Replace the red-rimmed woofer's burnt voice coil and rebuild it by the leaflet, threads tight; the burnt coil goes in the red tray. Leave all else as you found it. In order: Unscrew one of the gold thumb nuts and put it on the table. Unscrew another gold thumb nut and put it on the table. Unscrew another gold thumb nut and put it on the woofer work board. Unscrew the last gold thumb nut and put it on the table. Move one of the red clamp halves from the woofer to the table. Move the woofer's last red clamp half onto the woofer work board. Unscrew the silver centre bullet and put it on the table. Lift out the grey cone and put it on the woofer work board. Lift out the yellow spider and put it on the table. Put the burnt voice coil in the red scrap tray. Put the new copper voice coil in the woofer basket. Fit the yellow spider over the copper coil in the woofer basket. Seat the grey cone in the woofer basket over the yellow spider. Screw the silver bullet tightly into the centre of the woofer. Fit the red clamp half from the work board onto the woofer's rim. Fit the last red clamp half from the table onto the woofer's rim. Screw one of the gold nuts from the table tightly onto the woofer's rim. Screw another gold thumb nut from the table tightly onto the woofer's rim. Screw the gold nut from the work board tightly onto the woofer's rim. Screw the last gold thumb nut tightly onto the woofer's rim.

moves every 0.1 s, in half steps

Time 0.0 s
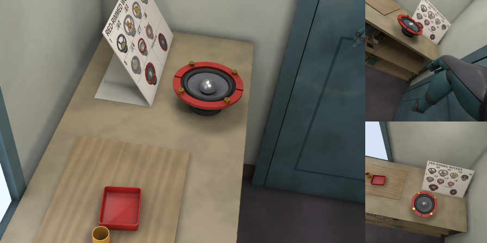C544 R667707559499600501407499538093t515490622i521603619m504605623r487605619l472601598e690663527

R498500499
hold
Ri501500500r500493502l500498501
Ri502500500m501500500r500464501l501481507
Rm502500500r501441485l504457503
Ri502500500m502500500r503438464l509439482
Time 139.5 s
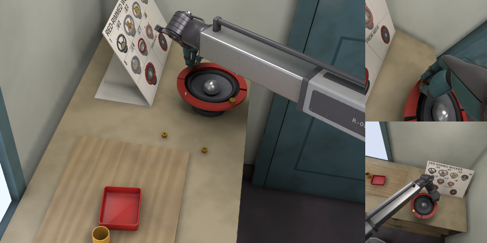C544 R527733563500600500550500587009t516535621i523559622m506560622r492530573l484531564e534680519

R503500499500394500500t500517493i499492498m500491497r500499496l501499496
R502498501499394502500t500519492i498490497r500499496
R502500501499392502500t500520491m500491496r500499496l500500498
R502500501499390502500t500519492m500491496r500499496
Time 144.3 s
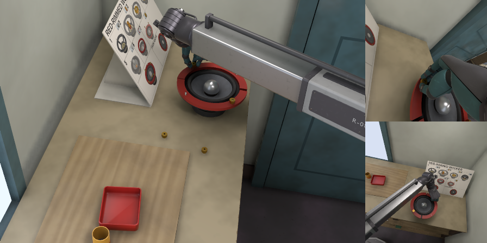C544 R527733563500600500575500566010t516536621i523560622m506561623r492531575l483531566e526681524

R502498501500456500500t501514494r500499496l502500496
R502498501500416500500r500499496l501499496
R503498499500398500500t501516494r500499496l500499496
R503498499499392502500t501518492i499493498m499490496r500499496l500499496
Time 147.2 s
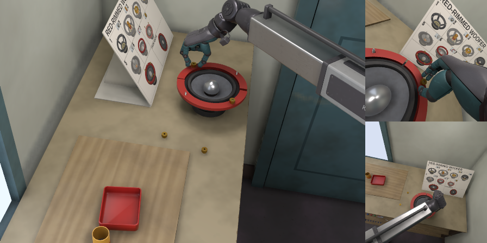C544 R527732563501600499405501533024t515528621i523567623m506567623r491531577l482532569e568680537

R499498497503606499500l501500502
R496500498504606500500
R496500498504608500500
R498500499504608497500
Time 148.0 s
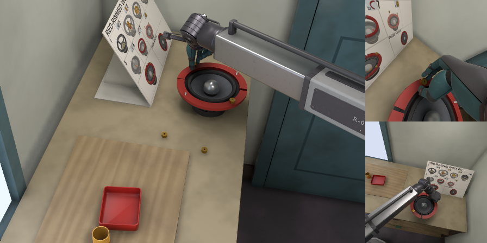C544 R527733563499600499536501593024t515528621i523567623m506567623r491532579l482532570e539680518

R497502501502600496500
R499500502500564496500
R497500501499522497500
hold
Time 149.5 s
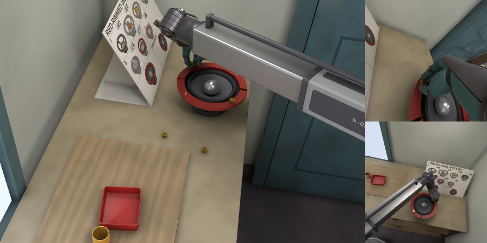C544 R527733563500600500575500566012t515533622i524561623m506560623r491532578l482532570e527681524

Rt501512495i499496499m499493497r500499496l501499496
Rt501508497i499497499m500495498l502499496
R500500500500476500500t501510497i499495499m499493498r500499496l502500496
R500498500500434500500t501512496i499494499m500492497r500499496l502500496
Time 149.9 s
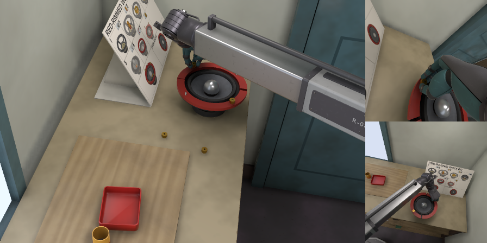C544 R527733563500600500565500576009t516535622i523560622m506559623r492530574l483531565e528681523

R500498500500404500500t501514494i499493498m500491496r500499496l501499496
R500498500499394502500t501517493i499492498m500490496r500499496l501499496
R502498501499394502500r500499496l500499496
R500498500499392502500t501520492i499491498m499489495r500499496
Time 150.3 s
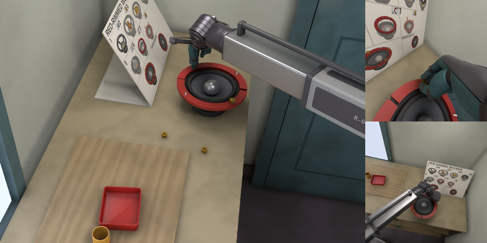C544 R527733563501600499492501600008t517535621i523559622m506558623r492529570l484530560e547680517

R500500500499392502500t500519492r500499496l500500498
R500500500499394502500t500515494i499494498m499491496r500499496l500501498
R500498500499392502500t499512496i499496499m500493497r500500496
R502498501498392504500t498508497i499498500m500495498r500500496l500501499
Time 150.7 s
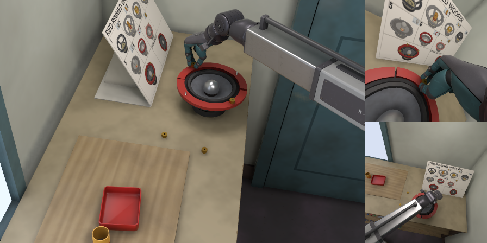C544 R527733563502600500422501563008t516535622i524559622m506558623r492528566l483531557e564680525

R502500501496392503500t498506498m501496498
R500500500496392503500t498505498i499498499r500501498
R499498502496392503500t498504498m500496498l501500502
R499500502497392501500t499506498m500495498
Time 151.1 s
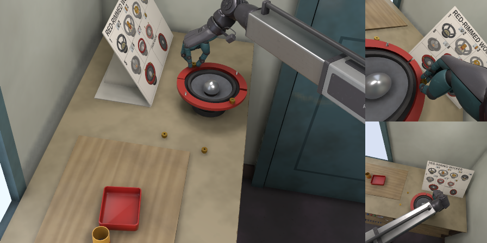C544 R527733563501600501400501497010t515534622i523560622m506559623r492529565l483531557e567680545

R500500500497416501500t499503499i500499500m500497499l500500501
R500498500496460500500t500501500i501500500m500501500r500499500l500500499
Rt500499500i500501500
R500500500498498499500i500501500m500501500
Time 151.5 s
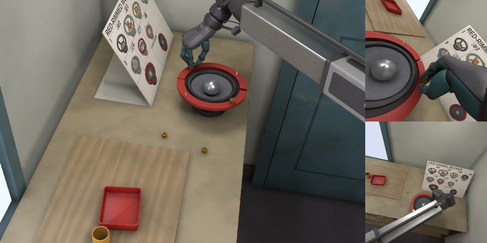C544 R527733563500600500408500461012t516533622i524561623m506560623r492528565l483531556e564680555

Rt500499500i499501500m500501500
Rt500499500i500502500m500502500
Rt500495500i500505500m500506500l500500501
Ri500507500m500508500r499501505l500500506
Ri500504500m500506500r499501506l500499507
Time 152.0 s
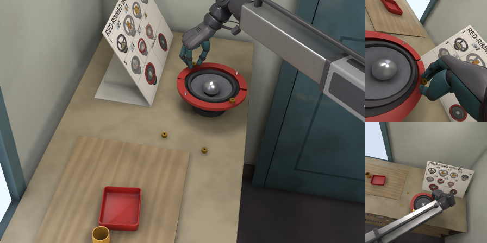C544 R527733563500600500408500460020t515530622i524565623m506566623r492528566l483531558e564680556

Rm500502500r500500506l499500507
R498498499500524500500m500499500r500500505l500500506
R498498499500568500500r500501503l500500505
R499498497500598500500r500501503l500500505
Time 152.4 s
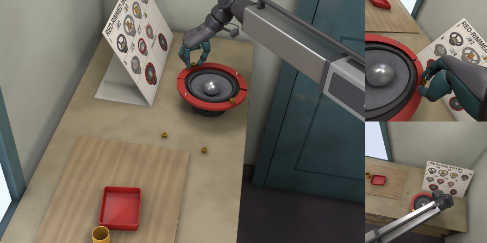C544 R527733563501600499401501483024t515528622i524567623m506567623r492529574l482531566e566680550

R501498498503606499500r500501502
R501498498503608499500r500501502
R499498497504608500500l500501502
R498500499504606500500r499501502
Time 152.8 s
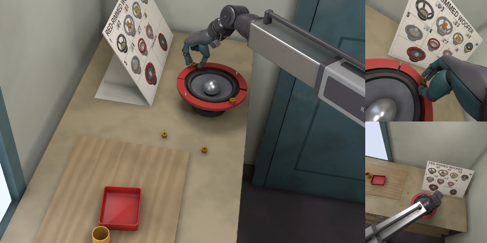C544 R528732563501600498414502550024t515528622i524567623m506567623r492530577l482531569e566679530

R496500498504608500500
R496500500503608499500l500501501
R496500500504608497500
R497500501504608497500
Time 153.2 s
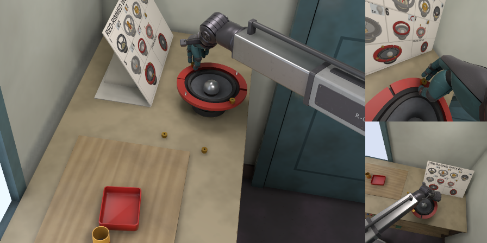C544 R527733563500600498486502599024t515528622i524567623m506567623r491531579l482532570e552680518

R497500501504608497500
R497502501504610497500
R497502501502608496500
R497500501502582496500
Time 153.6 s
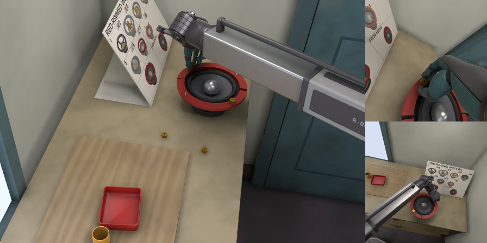C544 R527733563499600500554501584024t515528622i524567623m506567623r491531579l481532570e531680521

R497498501502540496500
hold
R500500500
hold
Rt500503500i500497500m500496500
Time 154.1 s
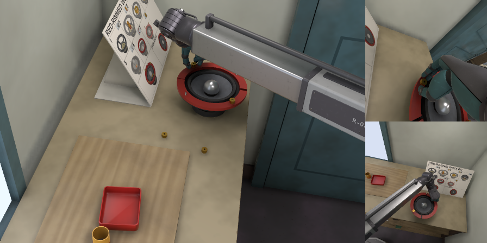C544 R527733563500600500575499566024t515528622i524567623m506567623r491531579l481532570e526681524

Rt500504500i500496500m500494500
Rt500504500i500495500
Rt499504500i500495499m500495499
Rt499504500i500496499
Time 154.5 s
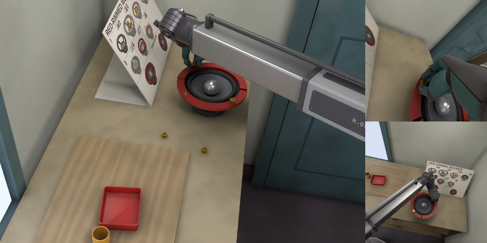C544 R527733563501600500575499566013t515533622i524561622m506561623r491531579l481532570e526681524

hold
Rt501507498m500496499r500500498l501500500
Rt502515494i499494499m500492497r501499496l502500497
Rt503521491i498491498m499488495l502499496
Rr500499496
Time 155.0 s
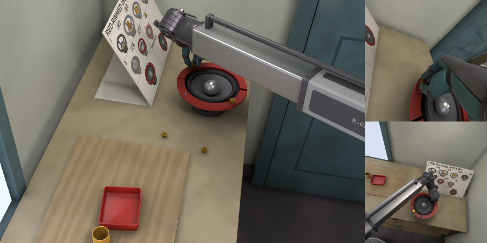C544 R527733563501600500575499566010t516535621i524560622m506560623r492531576l483532567e526681524

R499500502500476500500t502521491i498489497m499487494r500499496l501499496
R500500500497434501500t501520491m500488495r500499496l501499496
R501500498497404501500i499491497r500499496
R501500498500394500500t500517493i499494498m500490496r500499496l501500496
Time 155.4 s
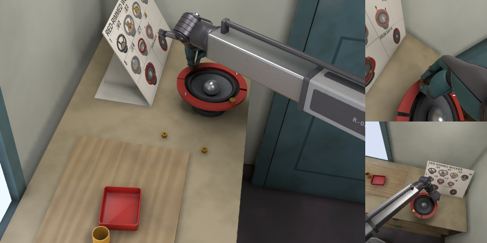C544 R527733563501600499532501595009t516535621i524559622m506559623r492529572l483530562e536680519

R502500501500392500500i499493498r500499496
R502500501499390502500i499492498r500499496l501500497
R502500501499394502500t501520491i498490497m499488494r500499496l500500498
R502500501499392502500t501521491m499487494r500500496l500500498
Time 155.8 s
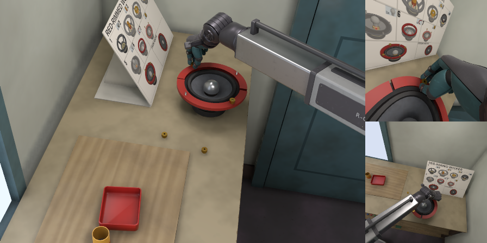C544 R527733563501600500462501593009t516535621i524559622m506559623r492528568l484530559e556680519

R500500500496392503500t501517493i498492498m500489495r500500496
R502500501496392503500t501515494i499493498m501491496l500501499
R499500502498392504500t501518492i498491497m500490495r500500497
R500500500498392504500t501516494i498492498m500490496
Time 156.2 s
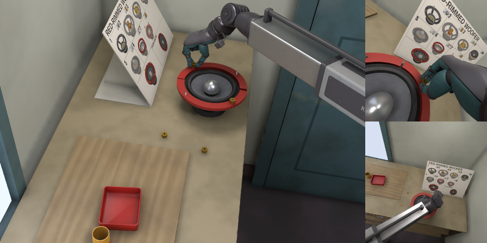C544 R527733563501600501404501527008t515535621i523559622m506559623r492528565l483531557e567680535

R500500500496392503500t501514495i499494499m500491497r500501498
R499500502496392500500t501516494i499492498m500490496
R499500502496416500500t501508497i499496499m499495498r500500499
R500500500497458501500t500501500i499501500m499500500r500499500
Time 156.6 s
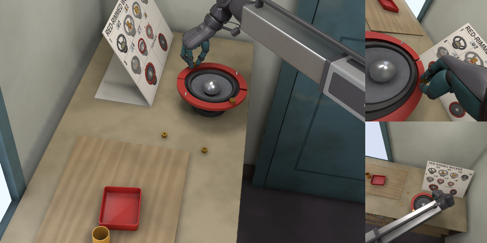C544 R527733563500600501408500462009t515535622i524559622m506559623r492529564l483531557e564680554

Rt500500499
Ri500501500m500501500
Rt500500499i500501500m500501499
Rt500499500i500501500m500501499
Rt500496500i500505500m500505499
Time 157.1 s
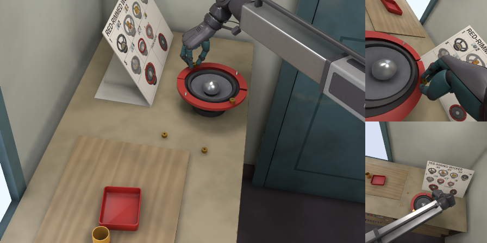C544 R527733563500600500408500460013t515533621i523562622m505561623r492528565l483531557e564680556

Rt500495500i500505500
Rt500497500i500503500m500504500
Rm500503500r499501505l500501504
R498498499500524500500m501501500r499501506l500500508
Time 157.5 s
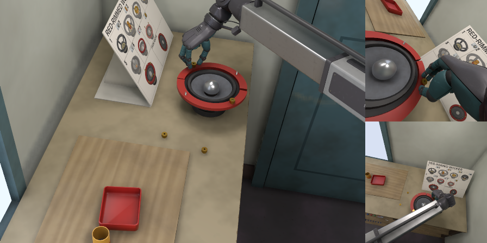C544 R527733563500600500408500460021t515529621i523566623m505566623r492528565l483531557e564680556

R498498499501568498500t500499500r499503510l500501510
R499498497501598498500i500501500r500502507l500500506
R499498497502608501500t500499501r500502505
R501498498502608501500r500501503l500501502
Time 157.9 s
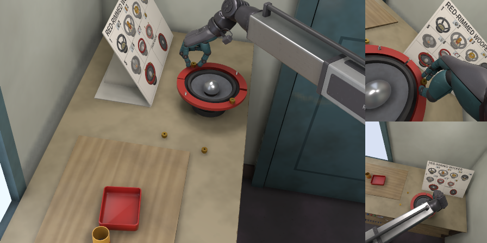C544 R527732563501600499403501523023t515529621i523566623m506566623r492531575l482532566e568680539

R499498497503608499500l500501505
R498500499504608500500
R496500498504606500500l500500502
R496500500503606499500l500500501
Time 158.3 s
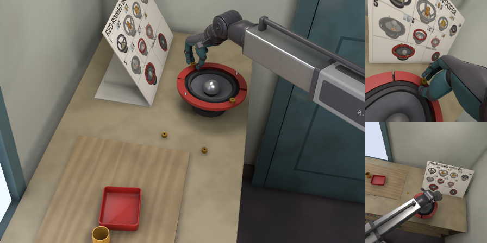C544 R528732563500600498449501586023t515528622i523566623m506566623r491531578l482532570e561679522

R497500501504608497500
R497500501504610497500
R497500501504610497500
R497502501504608497500
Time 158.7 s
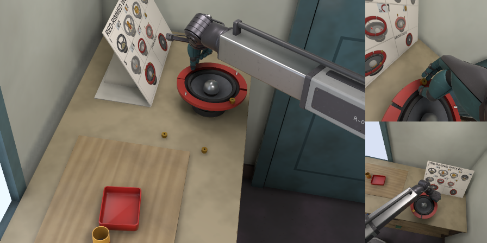C544 R527733563499600499526501597023t515528622i523566623m506566623r491531578l482532570e542680517

R496502503502608496500
R497500501502584496500
R497498501500540496500
hold
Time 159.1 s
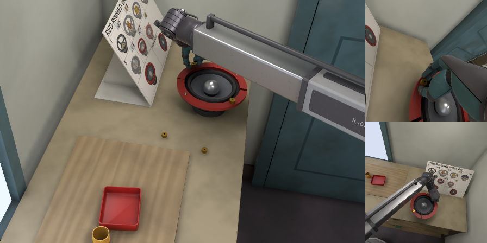C544 R527733563500600501574500567023t515528622i523566623m506566623r491531578l482532570e527680524

R500500500
R500500500500500500500
hold
Rt500504500i500499501m500497501
Rt500506499i500496500m500496500
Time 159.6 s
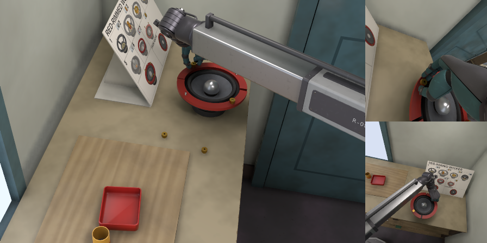C544 R527733563500600500575500566021t515530622i523566623m506565623r491531578l482532570e526680524

Rt500506500m500495500
Rt500505500i500494499m500495500
Rt500499500
hold
Rt501504498i500501500m500498499
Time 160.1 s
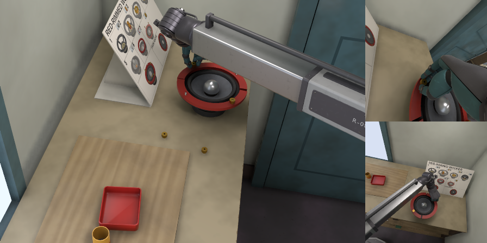C544 R527733563500600500575500566013t515532622i524561622m506560623r491531578l482532570e526680524

Rt502514495i499497499m500494497r500499497l501500498
Rt503522492i499493498m499490495r500499496l501499496
Rt503522491i499491498m499489495
R500500500500476500500m499489495r500499496l501499496
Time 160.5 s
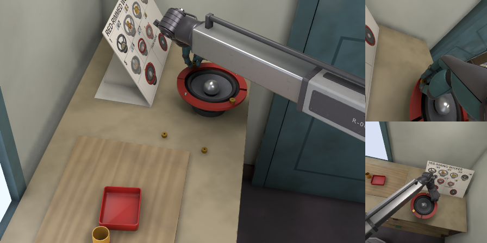C544 R527733563500600500573500568008t515536621i524560622m506559622r492530575l483531566e526680524

R500500500500434500500r500499496l501500496
R502500501499404502500t502519492r500499496l501500496
R502500501497394501500t500519492r500499496l501500496
R501500503500392500500m500491496r500499496l501500496
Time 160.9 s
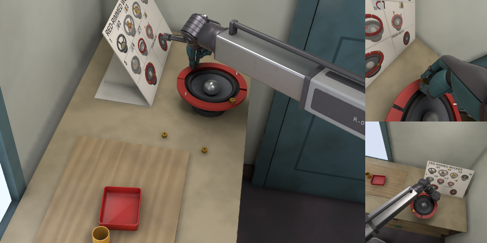C544 R527733562501600499522501598008t517536621i524560622m506558622r492529571l483531562e542680517

R500500500499392502500t499517493i498493498m500492496r500499496l501500496
R500500500499394502500t498516494i498494498m500493497r500499496l500500497
R499500502499392502500t498513494i499494498m500494497r500500496
R499500502498392504500t498516493i499492498m500491496r500500496
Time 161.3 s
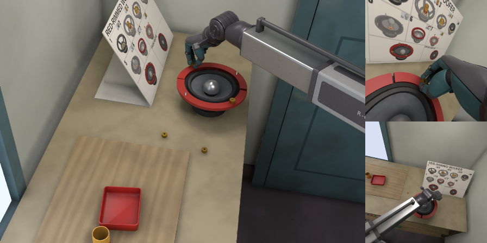C544 R527733563502600500436501577008t516536621i524560622m506559622r492528566l483531557e560680522

R499500502498392504500t499518492
R499500502496394503500m500490495r500500497
R499500502496392503500i498492497
R497500501496392503500t499517493i498492498m499490496
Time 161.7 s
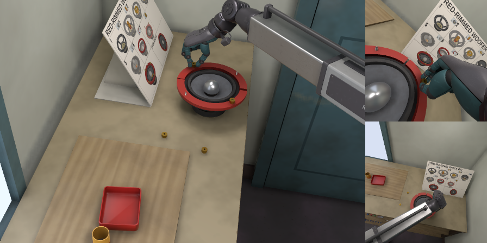C544 R528732563501600501402501518008t516536621i524560622m506559622r492528565l483531557e568680540

R497500501497392501500t498516494i498493498m499492497
R497498501497416501500t499508497i499497499m500496498r500500499
R497500501496460500500t500501500i501500500m501500500r500500501
R498500499496488500500t500500499m501501500r500500501
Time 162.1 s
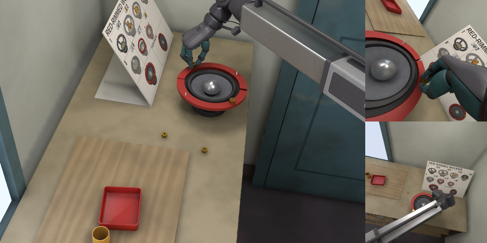C544 R527732563500600501408500461010t516535622i524561622m506559622r492528565l483531557e564680555

Rt500500499i500501500m500501500r500500499
Rt500500499m500501499r500500499
Rt500499500i500502500m500502500
Rt499496500i500505500m500505500
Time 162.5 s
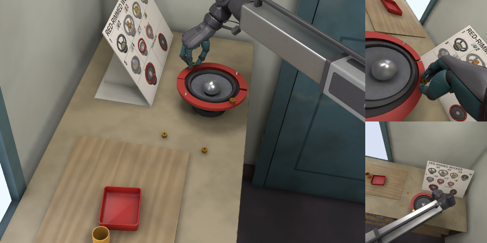C544 R527733563500600500408500460013t516534621i524562622m506561622r492528565l483531557e564680556

Rm501505500
Ri500502500r499500500
Rt500498500i500501500m500502500r500500503l500499505
R500500500500524500500r499502506l499500509
